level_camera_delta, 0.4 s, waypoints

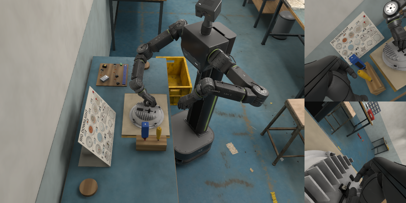R 51 1332 1168, 1 95 -32, 99 -5 -13, 6, tips 14 26 90, 15 53 92, 5 36 62, -9 33 56, -19 34 49. L 235 1090 964, 0 100 0, 99 0 11, 25, tips 13 -13 105, 13 -65 105, 5 -36 63, -8 -34 55, -18 -33 50. Base. Camera 1410, 4 74 68, 100 -5 0

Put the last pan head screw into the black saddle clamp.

R444494638496529501501t500499500i500501500m500500499r500500500l500500500 L500500501500500500501t500500500m499500500r500501500l500500500 B500500500
